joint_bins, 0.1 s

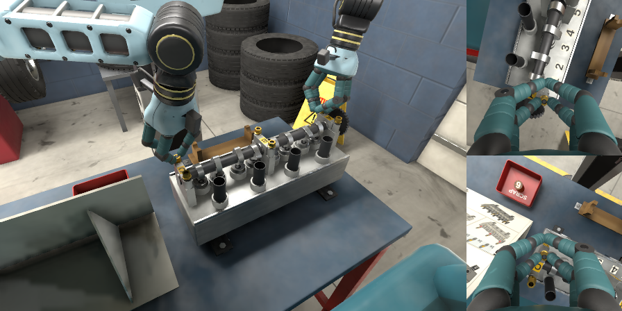R joints 78 34 -90 98 -91 98 129, 409 -130 194, -26 -13 -96, -44 90 0, 0, tips 19 -5 128, 19 6 127, -19 12 130, -19 -12 131. L joints 103 68 -121 117 -86 56 -120, 428 228 191, 8 -28 -96, -96 -28 0, 0, tips 19 7 128, 19 -5 127, -19 -12 131, -19 12 130. Torso joints 803. Base. Camera 796 -202 509, -66 35 -66, 48 88 0

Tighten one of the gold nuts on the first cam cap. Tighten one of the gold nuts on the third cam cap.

125 133 132 131 130 122 158 2 128 126 130 128 134 130 128 133 130 128 123 130 126 123 130 123 134 136 94 16 128 129 128 128 127 129 128 127 129 128 128 128 128 128 128 128
